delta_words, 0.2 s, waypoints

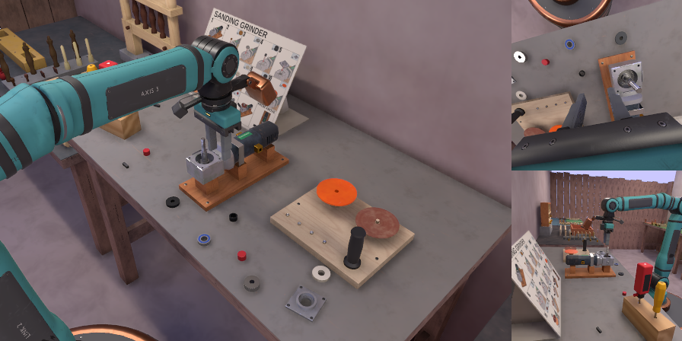R -82 627 853, 1 100 0, -67 0 74, 40. Base. Camera 810, 0 63 78, 100 0 0

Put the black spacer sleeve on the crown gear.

R right 22 down 56 near 33 tipaway 0 B500500500
